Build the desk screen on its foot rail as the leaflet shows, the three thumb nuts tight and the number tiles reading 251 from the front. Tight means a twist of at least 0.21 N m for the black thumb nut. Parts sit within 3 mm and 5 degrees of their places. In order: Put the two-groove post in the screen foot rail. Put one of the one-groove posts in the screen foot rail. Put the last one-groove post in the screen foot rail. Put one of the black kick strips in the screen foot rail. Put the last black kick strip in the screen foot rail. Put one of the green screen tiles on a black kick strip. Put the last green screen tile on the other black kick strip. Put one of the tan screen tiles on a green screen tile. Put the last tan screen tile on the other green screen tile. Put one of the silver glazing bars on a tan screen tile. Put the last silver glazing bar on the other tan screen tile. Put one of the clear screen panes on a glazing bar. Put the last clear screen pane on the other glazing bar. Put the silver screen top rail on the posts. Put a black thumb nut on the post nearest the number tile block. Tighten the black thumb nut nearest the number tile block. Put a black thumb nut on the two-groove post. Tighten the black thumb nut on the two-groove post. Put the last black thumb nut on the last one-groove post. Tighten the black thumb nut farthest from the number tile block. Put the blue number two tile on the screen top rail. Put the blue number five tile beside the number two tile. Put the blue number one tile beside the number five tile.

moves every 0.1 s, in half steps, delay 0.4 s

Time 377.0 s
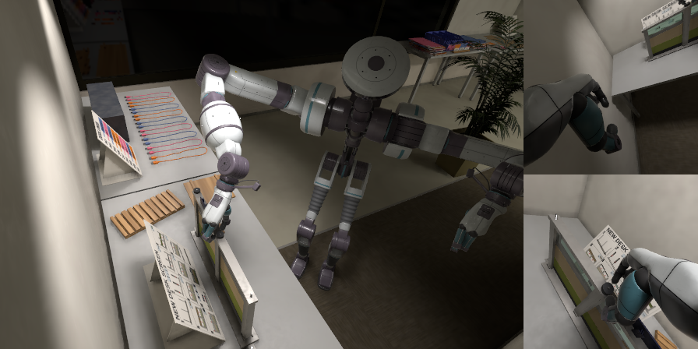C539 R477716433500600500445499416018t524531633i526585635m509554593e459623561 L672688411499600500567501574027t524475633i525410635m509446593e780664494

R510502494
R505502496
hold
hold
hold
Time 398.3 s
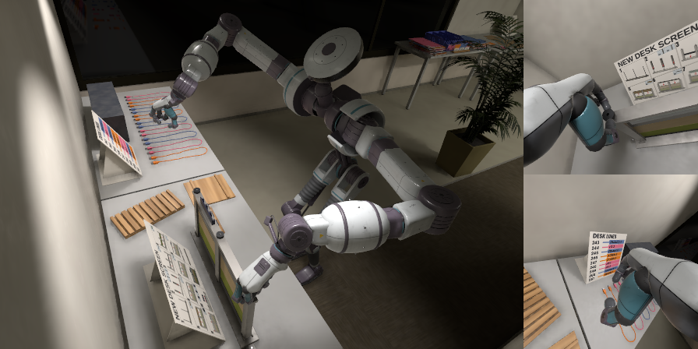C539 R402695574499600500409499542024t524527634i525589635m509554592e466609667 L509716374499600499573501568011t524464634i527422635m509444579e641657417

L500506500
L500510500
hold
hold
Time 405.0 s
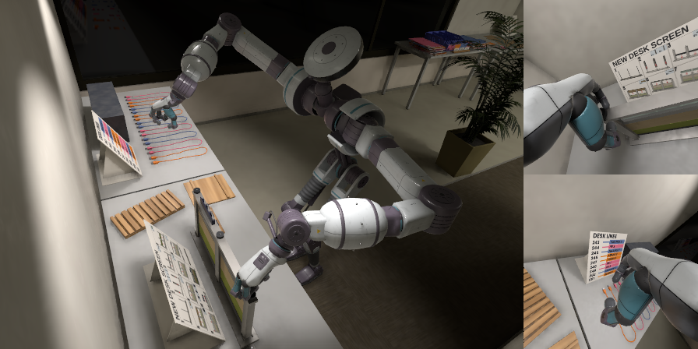C539 R402695575500600500409499542024t524527634i525589635m509554592e466608667 L507717380499600500573500568018t524469633i526416634m509446593e638657417

L532500469t495498500
L524502458t493497499e509496500
L527506474t493496498
L542506510t496496498
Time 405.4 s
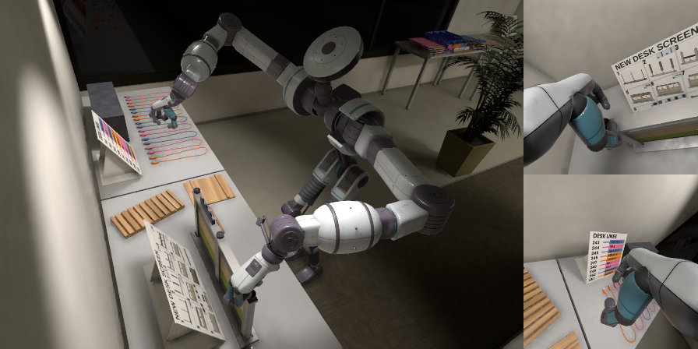C539 R401696575500600500409500542024t524527634i525589635m509554592e466608667 L505717374500600501573500568020t529470634i526415635m509446593e637657417

L538502540t500499499
L509494539t502501500
L481494528
L469500525
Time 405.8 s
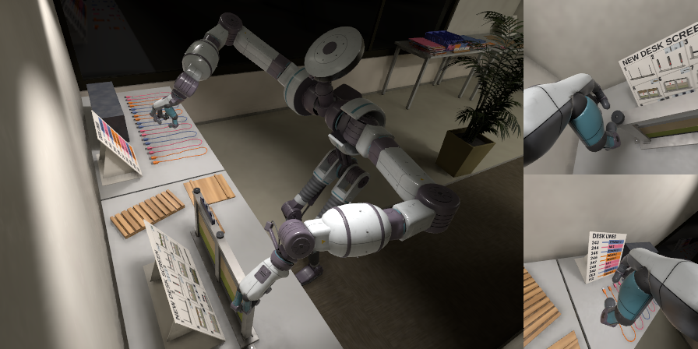C539 R402695574499600500409499542024t524527634i525589635m509554592e466609667 L511717369499600500573500568018t522468633i526415635m509446593e643657418

L468502531i501505498
L477500540i501506498
L475498523i501506498
Re502500501 L459498483i500505499e451486490
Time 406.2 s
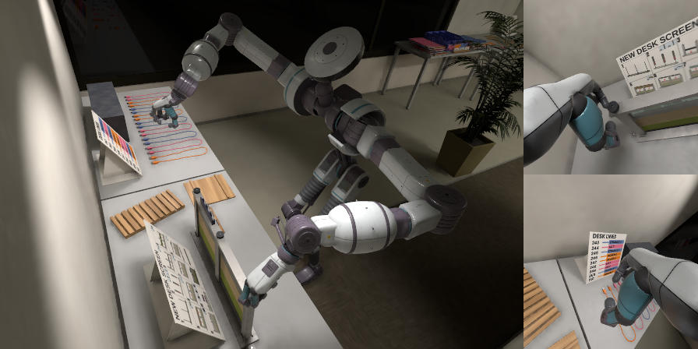C539 R402695574499600500409499542024t524527634i525589635m509554592e466608667 L513717375499600500573501569020t524469633i525410637m509446593e644658418

L461500457i500501500
L491504461i500498501
L520502474
L533500476
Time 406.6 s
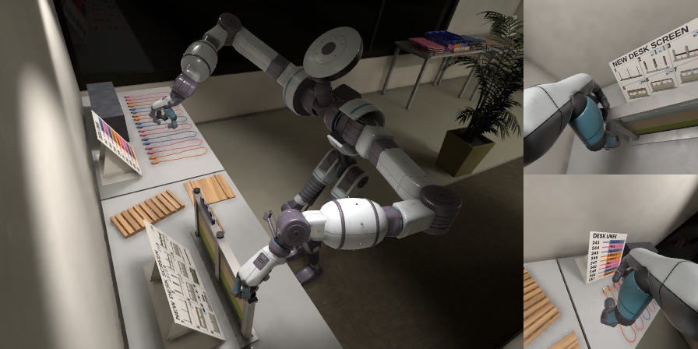C539 R402695575499600500409499542024t524527634i525589635m509554592e466608667 L507717380499600500573500568018t524469633i526416634m509446593e638656417

L530502468
L524504458t494497499
L527506474t494496499
L542506510t495496499
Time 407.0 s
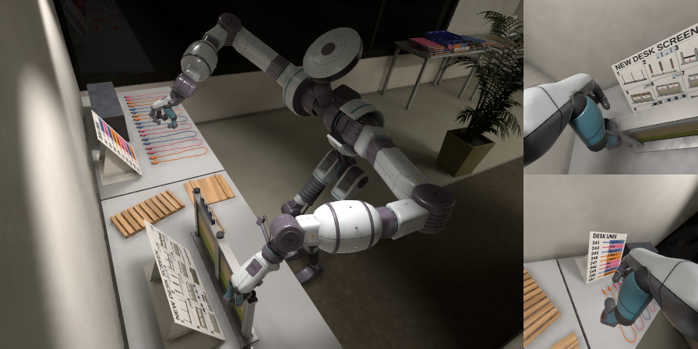C539 R401695575500600500409500542024t524527634i525589635m509554592e466609667 L505717374500600500573500568020t528470633i526415635m509446593e637656417

L538504540t499498500
L509496539t502500500
L481494528t502501500
L467498524
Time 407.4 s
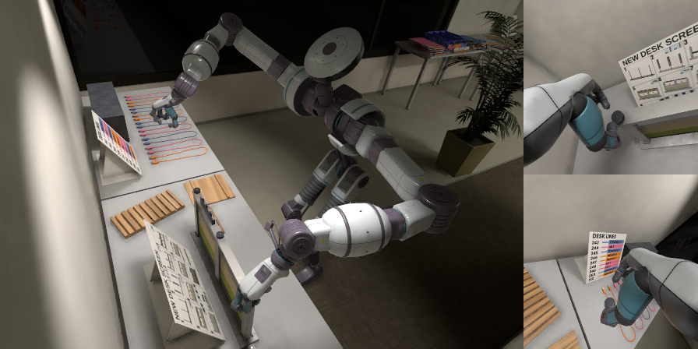C539 R402695574499600500409499542024t524527634i525589635m509554592e466609667 L511717369499600501573500568018t523469633i526415635m509446593e643658418

L468502531i501505498
L477500540i501507498e488492496
L475498523i501506498e476488494
L458496485i501505498e451484490
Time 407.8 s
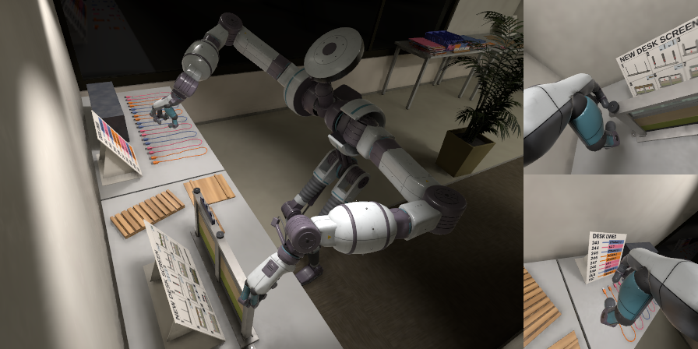C539 R402695574499600500409499542024t524527634i525589635m509554592e467608667 L513717375499600500573501569020t524468633i524410637m509446593e644658418

L462502460i500501500
L491504461i500498501
L519504472
L531500475
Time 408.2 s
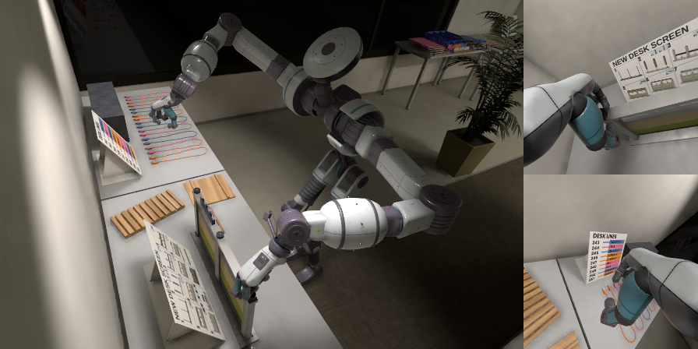C539 R402695575499600500409499542024t524527634i525589635m509554592e466608667 L507717380499600500573500568018t524469633i526416635m509446593e638656417

L532500469
L526502457t493497499
L514506460t493496498
L502508474t495496497
